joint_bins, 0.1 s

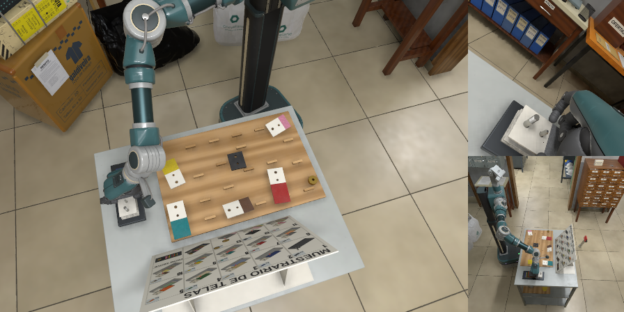R joints 45 91 -77 68 -119 61 -79, 302 -759 41, 0 0 -100, -28 -96 0, 27, tips 16 18 107, 16 77 108, 6 45 63, -10 43 56, -22 42 51. Torso joints 677. Base. Camera 694 -665 946, -35 25 -90, 53 85 3

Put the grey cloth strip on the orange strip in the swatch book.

127 126 127 126 128 126 128 34 128 128 128 128 128 128 128 128 128 128 128 128 128 128 128 128 128 128 128
